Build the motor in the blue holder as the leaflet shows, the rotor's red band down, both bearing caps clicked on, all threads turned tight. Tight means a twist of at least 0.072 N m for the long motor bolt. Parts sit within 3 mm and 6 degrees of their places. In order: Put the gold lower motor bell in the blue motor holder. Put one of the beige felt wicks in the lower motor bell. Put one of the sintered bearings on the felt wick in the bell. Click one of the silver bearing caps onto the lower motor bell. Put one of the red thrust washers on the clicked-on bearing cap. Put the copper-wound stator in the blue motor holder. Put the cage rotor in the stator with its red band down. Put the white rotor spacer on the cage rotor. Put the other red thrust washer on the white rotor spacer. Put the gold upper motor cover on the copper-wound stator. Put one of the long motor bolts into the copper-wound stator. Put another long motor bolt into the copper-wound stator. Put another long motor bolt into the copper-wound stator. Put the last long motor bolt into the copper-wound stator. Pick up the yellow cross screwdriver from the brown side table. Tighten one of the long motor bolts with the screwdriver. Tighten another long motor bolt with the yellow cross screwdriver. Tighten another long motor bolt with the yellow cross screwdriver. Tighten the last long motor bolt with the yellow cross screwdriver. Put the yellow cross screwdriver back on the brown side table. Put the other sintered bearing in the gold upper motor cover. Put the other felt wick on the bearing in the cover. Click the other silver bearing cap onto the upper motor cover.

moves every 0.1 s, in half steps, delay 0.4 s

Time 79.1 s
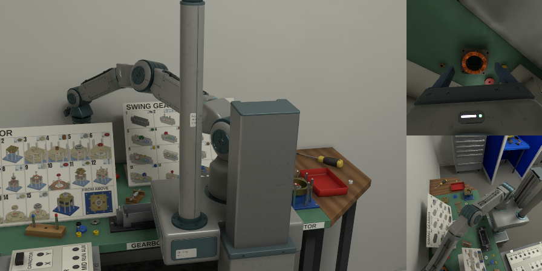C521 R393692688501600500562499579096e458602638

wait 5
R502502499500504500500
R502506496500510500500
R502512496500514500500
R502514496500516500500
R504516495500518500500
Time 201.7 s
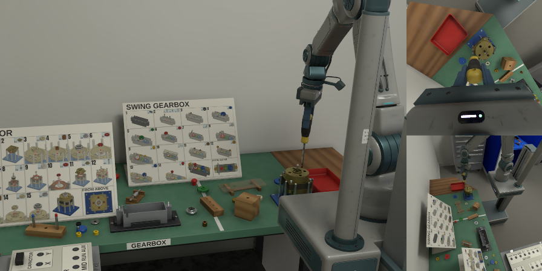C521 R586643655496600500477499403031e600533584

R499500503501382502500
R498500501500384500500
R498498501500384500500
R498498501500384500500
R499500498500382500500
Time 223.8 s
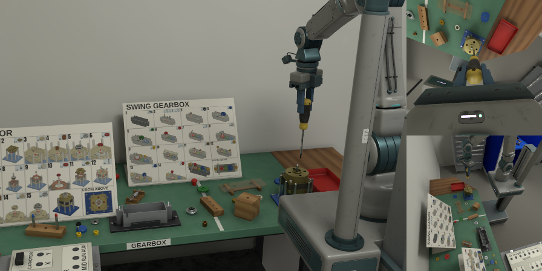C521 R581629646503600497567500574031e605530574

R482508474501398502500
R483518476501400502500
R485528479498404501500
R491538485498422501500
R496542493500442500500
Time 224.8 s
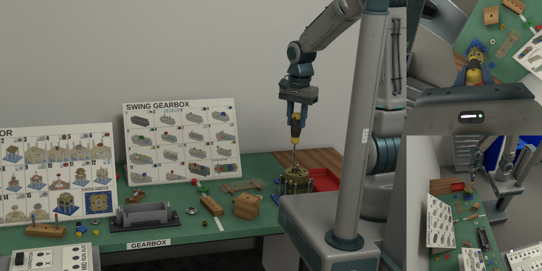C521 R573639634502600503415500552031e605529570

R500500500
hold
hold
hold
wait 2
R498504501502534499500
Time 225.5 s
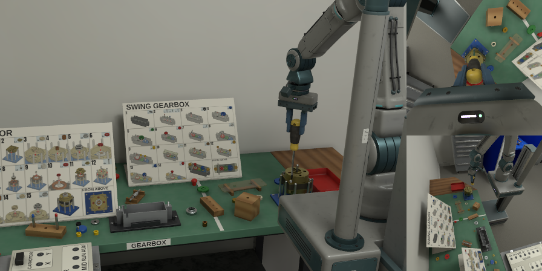C521 R573642634502600503414500551031e604529571

R498508501503562498500
R498510501503548498500
R500510500
R500508500
R500506500
R500504500
hold
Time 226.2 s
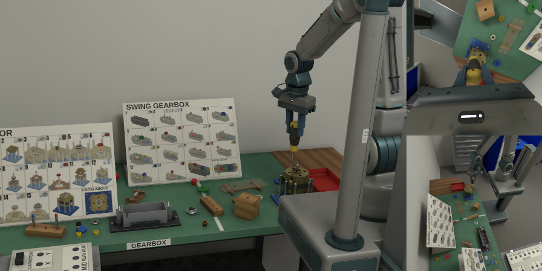C521 R573644634503600504433500574031e603529572

hold
R500504500500546500500
R501504502500594500500
R499504503499612498500
R499504503499614498500
R501504502500614500500
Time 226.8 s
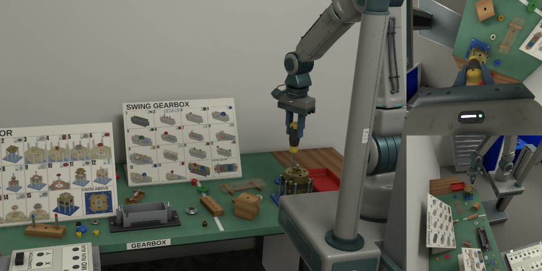C521 R573644634503600504436499577031e603530573

R501504502500614500500
R501504502499614498500
R500504500499614498500
R502504499500614500500
R502504499500614500500
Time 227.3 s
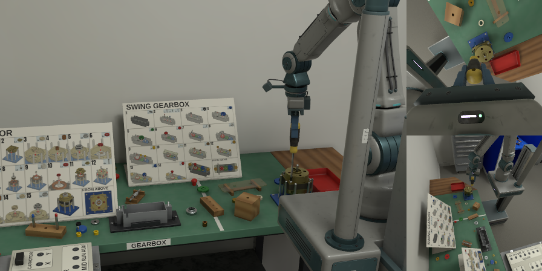C521 R573644635504600499533499594031e601530575

R503504501499616498500
R502504499499616498500
R502504499500614500500
R503504498500614500500
R502504499498614501500
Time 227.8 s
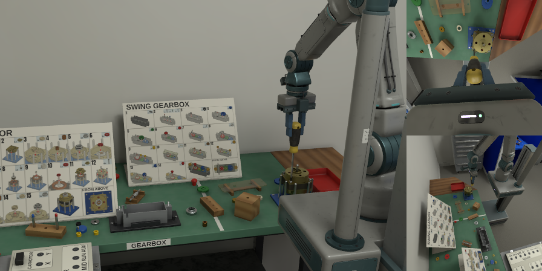C521 R573644635502600496596499529031e600530575

R501504497499614498500
R501504497499614498500
R501504497500614500500
R501504497500614500500
R501502497500606500500
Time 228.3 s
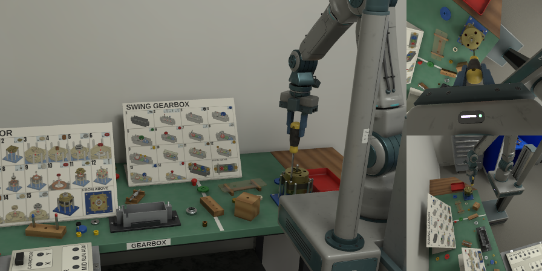C521 R574644635497600497564500424031e600530574

R499496498500568500500
R499490498500518500500
R500490500498456501500
R501494502498408501500
R500498504500388500500
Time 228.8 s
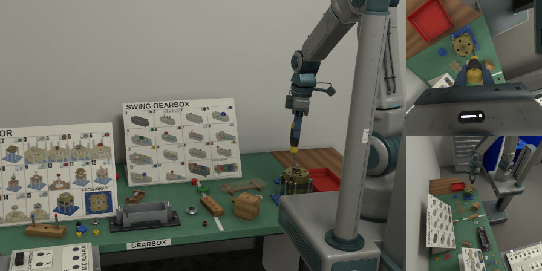C521 R574644635496600501478500402031e600529571

R499500503501384502500
R498500501499384503500
R498500501498382501500
R498500501500382500500
R498500501500384500500
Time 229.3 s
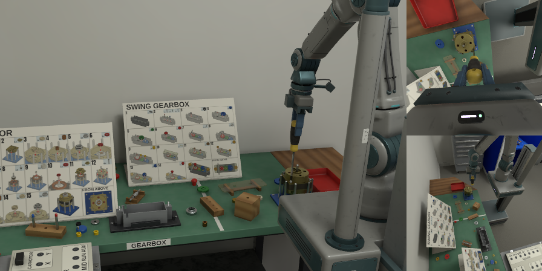C521 R574643635496600498522499402031e601530572

R497498499500384500500
R497498499498382501500
R497500499498382501500
R500500500501384502500
R499500498501384502500
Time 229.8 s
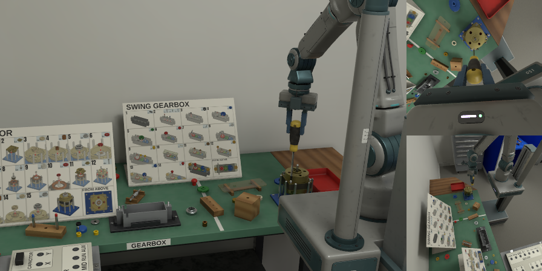C521 R573643635500600495599499484031e600530575

R499500498500382500500
R499500498500382500500
R501498497500384500500
R501498497500384500500
R501500497498382501500
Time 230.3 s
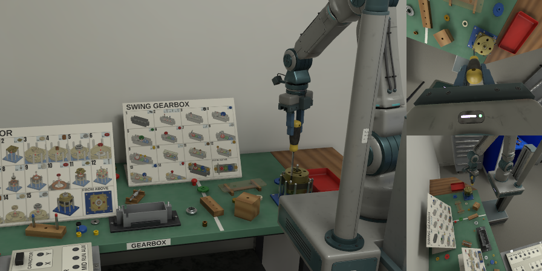C521 R573643635504600497568499573031e601530575

R502500499498382501500
R502500499501384502500
R502498496501384502500
R501500497500390500500
R501508502500430500500
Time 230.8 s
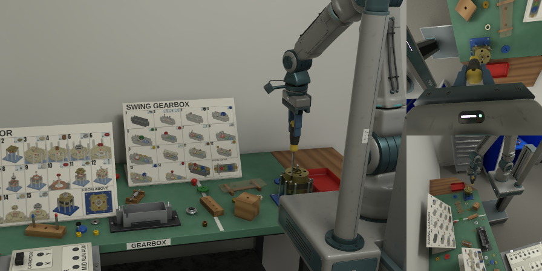C521 R572643634504600502456500590031e603529573

R501514502
R502510499500496500500
hold
hold
hold
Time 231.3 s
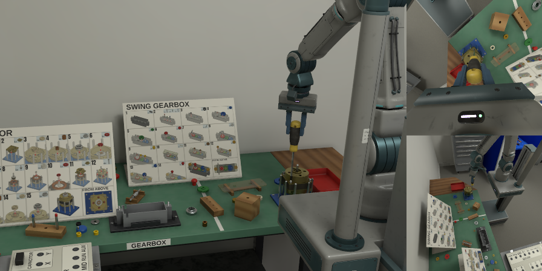C521 R573644634501600505404499528031e605529572

R500504500500550500500
R498504501500598500500
R498504501499618498500
R498504501499620498500e482504509
R499504503500620500500
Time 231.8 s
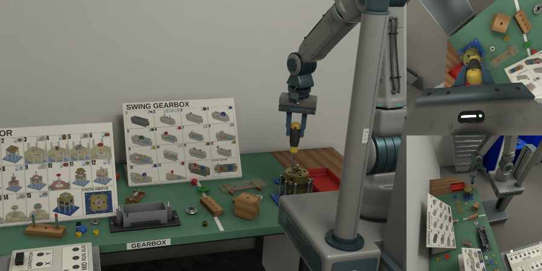C521 R573644634501600505404499526031e605529572

R500504500500620500500
R501504502500620500500
R501504502499620498500
R501504502499620498500
R501504502499620498500
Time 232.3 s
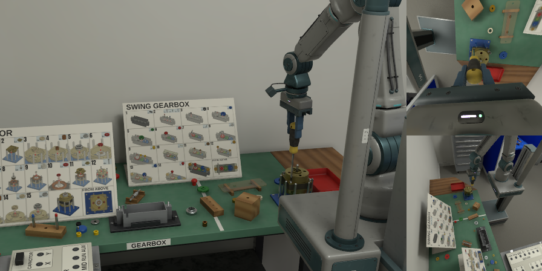C521 R572644635505600503470499595031e601530573

R503504501500620500500
R502504499500620500500
R502504499500620500500
R502504499499620498500
R502504499497620499500
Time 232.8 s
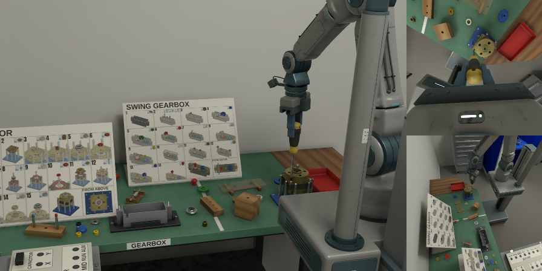C521 R573644635504600497570499571031e599530575

R502504499498620501500
R501504497500620500500
R501504497500620500500
R501504497500620500500
R501504497500620500500
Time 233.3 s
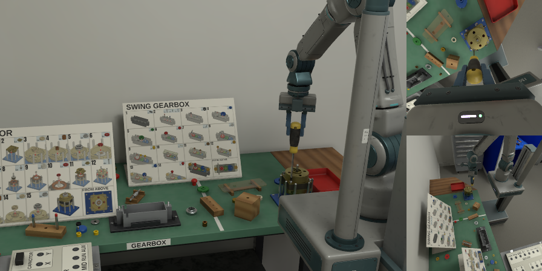C521 R573644636499600495596499470031e599530575

R501504497500620500500
R499502498500612500500
R499496498500572500500
R500490500498520501500
R500490500498458501500
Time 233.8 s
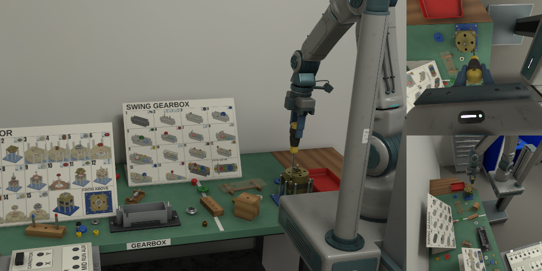C521 R574645635495600499518500402031e599530572

R501494502501410502500
R499498503501388502500
R498500501500382500500
R498500501500382500500
R499500503498384501500
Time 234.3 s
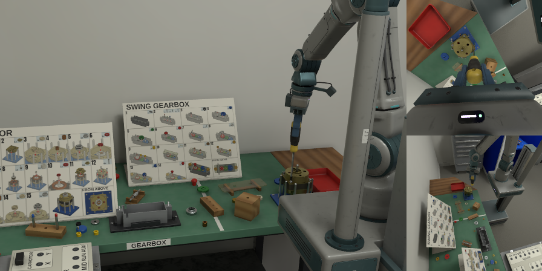C521 R574643635495600500488499401031e600529571

R498500501498384501500
R498500501500382500500
R498498501500382500500
R497498499500382500500
R499500498499384503500
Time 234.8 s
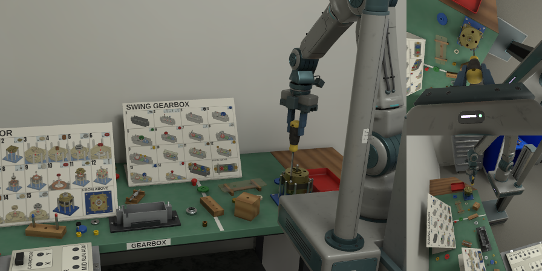C521 R573643635497600496575499434031e599530573

R499500498499384503500
R499500498500382500500
R499500498500382500500
R499500498500384500500
R501498497501384502500
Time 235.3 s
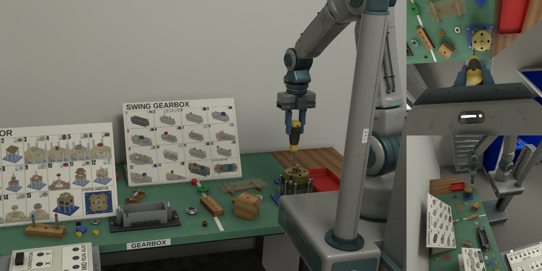C521 R573643635503600495589500546031e600530575

R501498497501382502500
R501500497500382500500
R502500499500384500500
R502500499500384500500
R503500498500382500500
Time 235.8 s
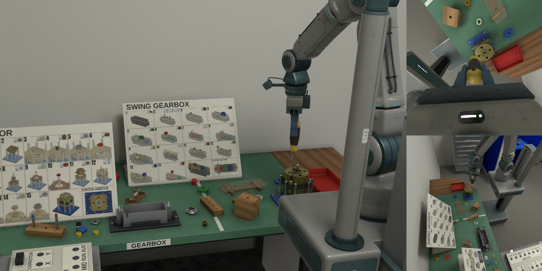C521 R572643635505600500511499599031e601530573

R502500499498390501500
R500506500498432501500
R500512500500474500500
R500510500
hold
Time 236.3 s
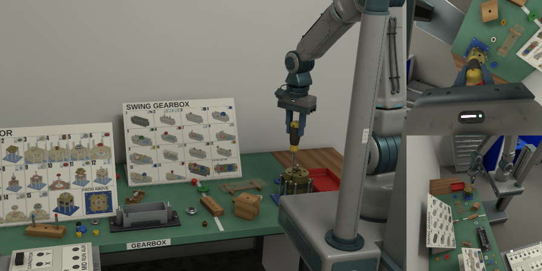C521 R573643634503600505417499556031e604529571

hold
R500504500500550500500
R498504501500598500500
R498504501500616500500e483502506
R498504501500618500500
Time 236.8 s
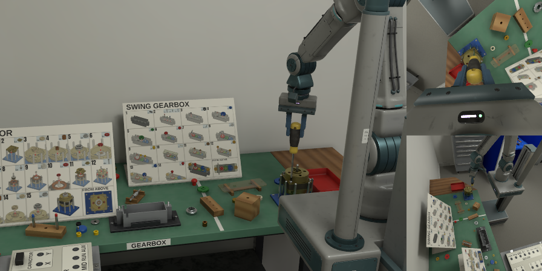C521 R573645634501600505404499528031e604529572

R498504501499620498500
R499504503500620500500
R501504502500620500500
R501504502500620500500
R501504502499620498500
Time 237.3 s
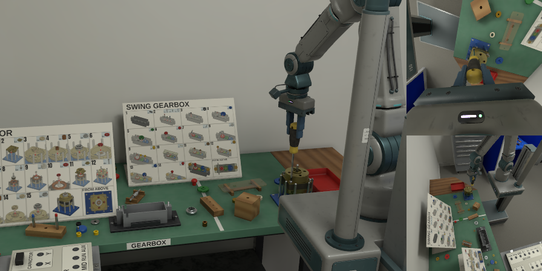C521 R572645634504600503460499592031e601530573

R501504502499620498500
R503504501500620500500
R502504499500620500500
R502504499500620500500
R502504499497620499500
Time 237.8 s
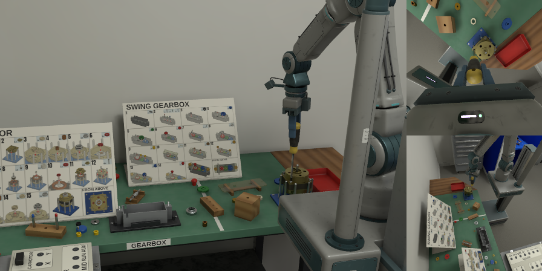C521 R572645635505600498563499577031e598530575

R502504499498620501500
R502504499500620500500
R501504497500620500500
R501504497500620500500
R501504497498620501500
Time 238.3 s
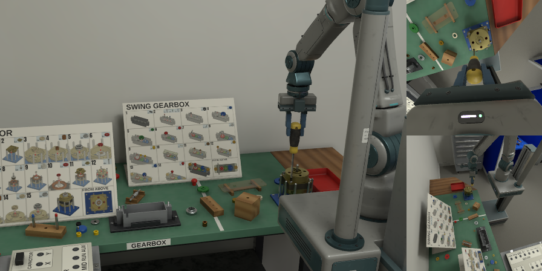C521 R573645636500600495598499480031e598530575

R501504497498622501500
R501504497500620500500
R500504496500612500500
R499496498498572501500
R500490500498520501500
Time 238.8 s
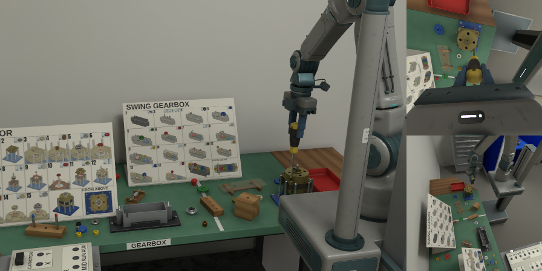C521 R574645635496600498527500404031e598530572

R498490501498458501500
R500494500500410500500
R499500503500388500500
R499500503498382501500
R499500503499382503500
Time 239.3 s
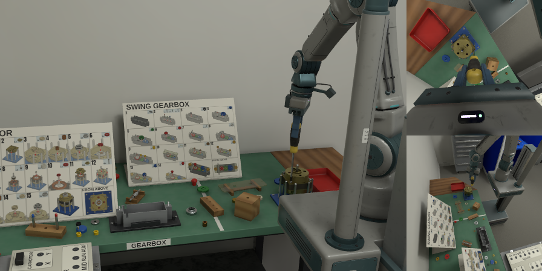C521 R574644635495600501470499405031e599529570

R499498503501384502500
R500500500500384500500
R498500501500382500500
R498500501500382500500
R499498498498384501500
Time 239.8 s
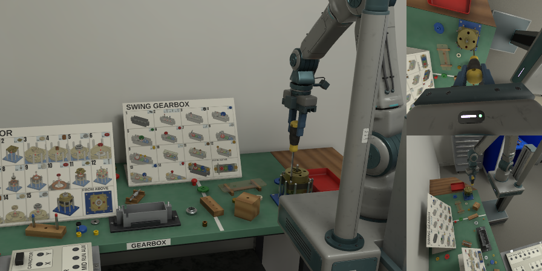C521 R573643635496600496558499419031e599530573

R499500498498384501500e496502498
R497500499501382502500
R497500499501382502500
R501498497500384500500
R501500497500384500500
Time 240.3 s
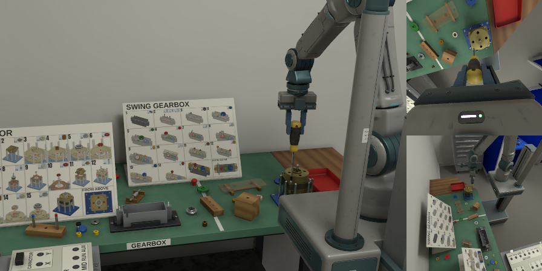C521 R573643635502600495597499524031e598530574

R499500498500382500500
R499498498500382500500
R501498497500384500500
R502500499498384501500
R502500499498382501500
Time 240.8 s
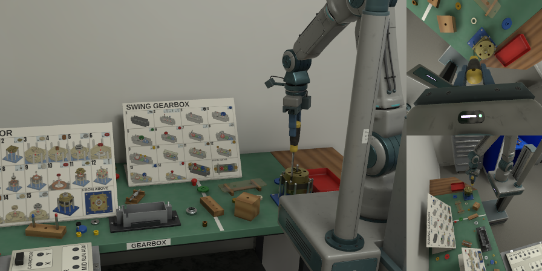C521 R573643635505600499534499594031e600530573

R502500499500382500500
R503500498501390502500
R502506499501432502500
R500512500500476500500
R500512500
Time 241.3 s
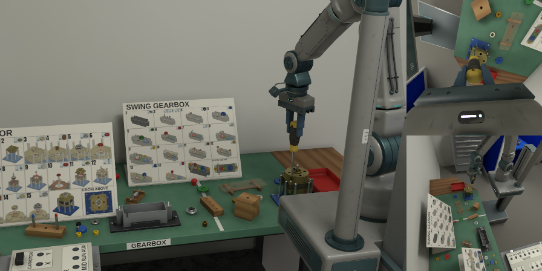C521 R573643635504600504433500574031e602529572

hold
R502504499500500500500
R500504500
R500504500500508500500
R500504500500548500500
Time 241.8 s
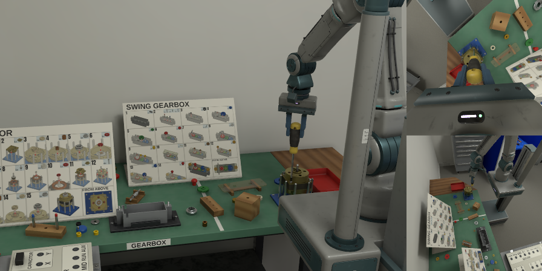C521 R573645634501600506405499530031e603529571

R498504501500592500500
R498504501499614498500
R498504501499620498500
R500504500500620500500
R500504500500620500500
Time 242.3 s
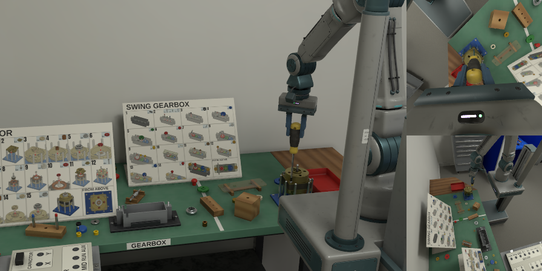C521 R573645634501600505410499543031e603529571

R501504502500620500500
R501504502499620498500
R501504502499620498500
R501504502500620500500e484502508
R503504501500620500500
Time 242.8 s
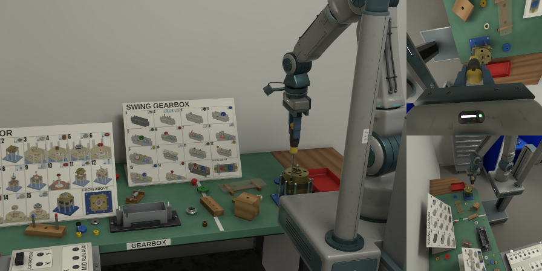C521 R572645635505600502494499600031e600530573

R502504499499620498500
R502504499499620498500
R502504499500620500500
R502504499498620501500
R502504499498620501500
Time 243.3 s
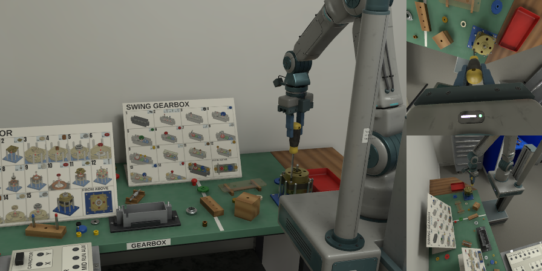C521 R573645635503600496586499552031e597530575

R501504497498620501500
R501504497500620500500
R501504497500620500500
R499504498498620501500
R499504498500620500500
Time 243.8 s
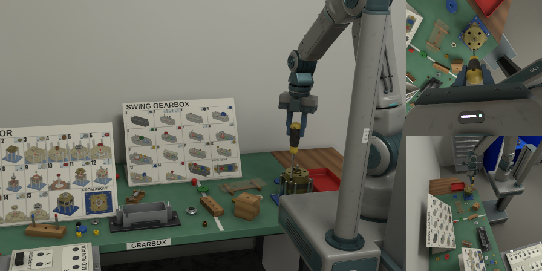C521 R573645635497600496579499439031e597530573

R498502497500612500500
R501496497500572500500
R500490500498520501500
R500490500498458501500
R501494502501410502500
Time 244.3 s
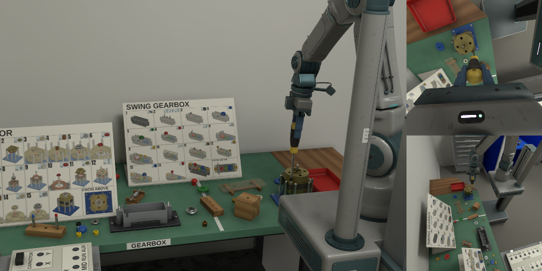C521 R574645635495600500493500400031e597530571

R499498503501388502500
R499500503498384501500
R498500501498382501500
R499500503500382500500
R500500500500382500500
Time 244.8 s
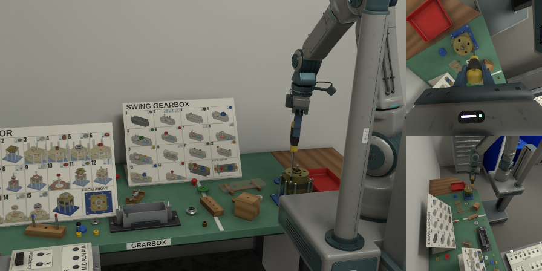C521 R574643635494600500495500400031e599529570

R498500501500384500500
R497500499499384503500
R497498499498382501500e496502500
R500498500500382500500
R497500499500384500500
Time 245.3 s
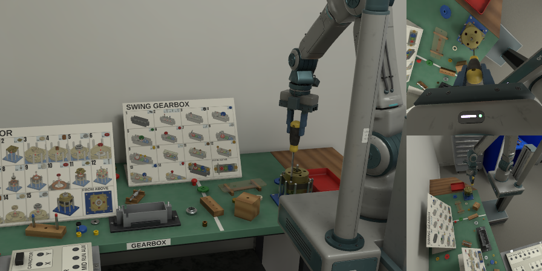C521 R573643635498600495586499449031e598530574

R499500498501384502500
R499500498501382502500
R501500497500382500500
R499500498500384500500
R499498498498384501500
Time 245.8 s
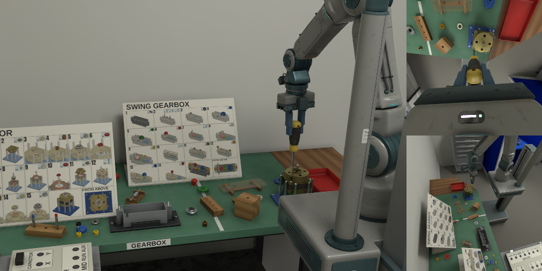C521 R572643635504600496579499561031e598530574

R501498497498384501500
R503500498500382500500
R502500499501382502500
R502498499501382502500
R502500499500392500500
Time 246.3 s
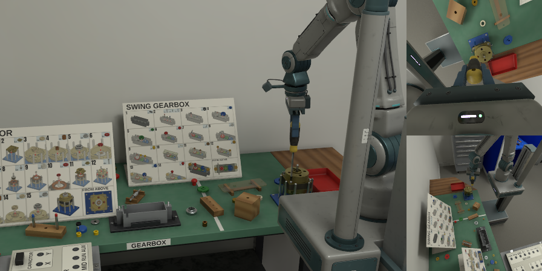C521 R572643635506600501493499600031e600530573

R502508499500432500500
R500514500500474500500
R500510500
hold
hold
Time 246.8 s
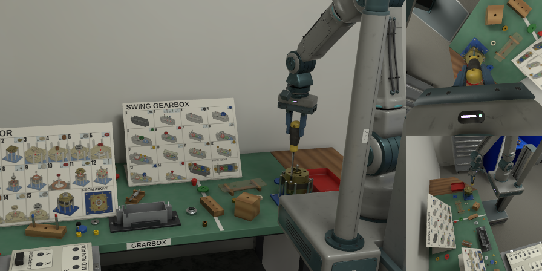C521 R573643634502600506409499542031e603529570

R500504500500550500500
R498504501500598500500
R498504501500618500500
R498504501500618500500
R499504503500620500500
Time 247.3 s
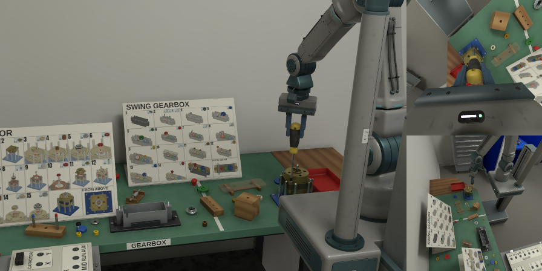C521 R573645634501600506406499535031e602529571

R499504503500620500500
R501504502500620500500e480504510
R501504502500620500500
R500504500499620498500
R501504502499620498500
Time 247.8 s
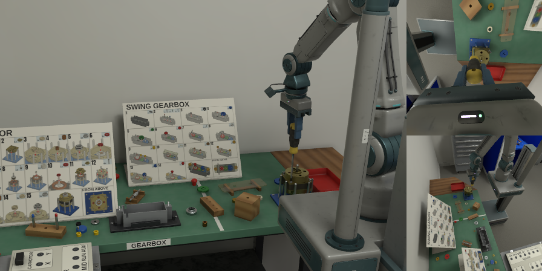C521 R572645635505600503474499597031e600530573

R503504501500620500500
R503504501500620500500
R502504499500620500500
R502504499500620500500
R502504499500620500500
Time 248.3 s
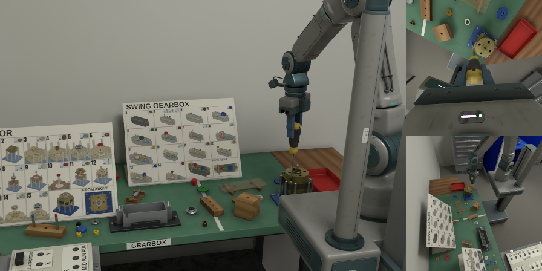C521 R573645635505600497574499567031e597531575

R502504499498620501500
R502504499498620501500
R501504497500620500500
R500504496500620500500
R501504497500620500500
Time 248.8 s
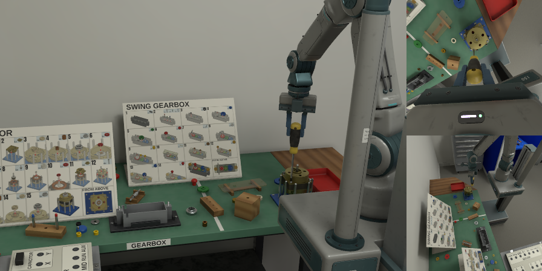C521 R573645635498600495590500456031e596530574

R499504498500620500500
R499504498500612500500
R499498498500572500500
R500490500498520501500
R500490500498458501500
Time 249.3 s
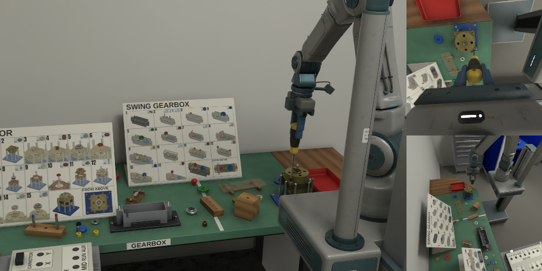C521 R574645635494600500502500400031e597530571

R501494502500410500500
R499498503500388500500
R499500503498384501500e490506511
R498500501498384501500
R497500502501382502500
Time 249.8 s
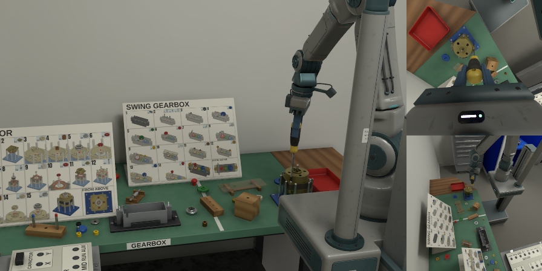C521 R574644635494600501474499403031e598529570

R499500503501382502500
R501500502500382500500
R498498501498384501500
R497498499498384501500
R497500499500382500500
